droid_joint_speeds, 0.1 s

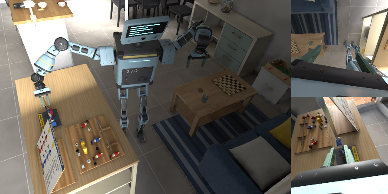R joints 46 118 -88 81 17 47 -112, 241 -730 206, 71 17 -69, 24 -97 0, 29. L joints 14 132 25 105 137 -97 28, 333 367 513, 0 0 -100, 0 -100 0, 110. Torso joints 488. Base. Camera 1423 -359 1403, -67 23 -71, 25 97 8

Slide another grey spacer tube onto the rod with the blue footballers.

[0.17, 0.43, -0.18, 0.69, 0.21, -0.46, -0.07, 0.74, 0.01, 0.00, 0.00, 0.01, 0.00, 0.00, 0.00, 0.00, 0.000, 0.000, 0.000, 0.00]
